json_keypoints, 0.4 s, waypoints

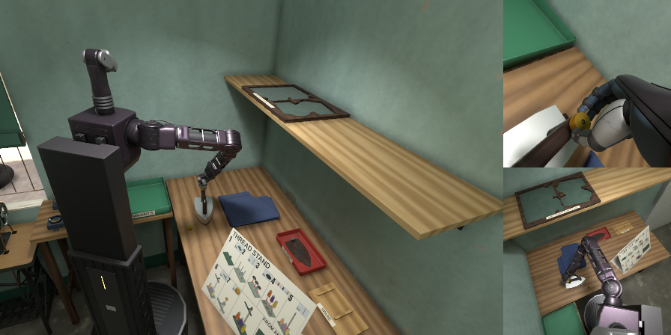R 399 -243 141, 0 2 -100, 72 69 2, 18, tips 13 23 104, 20 54 105, 5 53 105, -9 36 47, -18 35 43. Base. Camera -804 -671 1048, 85 12 -51, 19 -98 8
{"arm": {"points": [398.8, -245.5, 260.6, 385.6, -256.5, 140.4, 412.9, -230.2, 141.0], "thumb": [12.6, 22.9, 104.0], "index": [19.6, 53.9, 105.1], "middle": [5.0, 52.9, 104.9], "ring": [-8.8, 36.2, 46.8], "little": [-18.2, 34.8, 43.2]}, "base": [0.0, 0.0, 0.000]}

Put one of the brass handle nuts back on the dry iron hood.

{"arm": {"points": [395.6, -243.9, 259.0, 385.0, -241.7, 138.9, 407.9, -243.7, 139.0], "thumb": [14.5, 35.3, 100.5], "index": [19.0, 48.6, 103.5], "middle": [4.8, 45.4, 102.0], "ring": [-8.9, 36.4, 46.4], "little": [-17.9, 34.8, 43.3]}, "base": [-0.1, 0.1, 0.000]}
